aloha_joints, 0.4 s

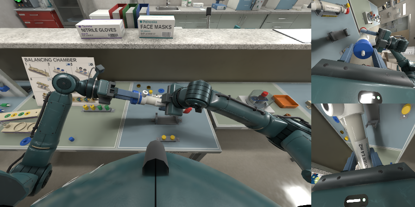R joints 51 35 -62 126 39 -78 -13, 442 -30 203, 52 41 -75, -84 12 -52, 39. L joints 22 29 -10 117 88 -81 -165, 420 87 264, 14 -90 -42, -52 -43 74, 53. Torso joints 426. Base. Head 0 48. Camera 108 0 573, 67 0 -74, 0 -100 0
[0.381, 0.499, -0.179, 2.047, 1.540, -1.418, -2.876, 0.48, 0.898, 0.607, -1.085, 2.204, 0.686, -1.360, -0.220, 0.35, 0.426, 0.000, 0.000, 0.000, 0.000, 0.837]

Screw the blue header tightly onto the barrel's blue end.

[0.379, 0.499, -0.179, 2.047, 1.538, -1.417, -2.879, 0.62, 0.896, 0.608, -1.080, 2.205, 0.688, -1.359, -0.214, 0.26, 0.426, 0.000, 0.000, 0.000, -0.003, 0.836]
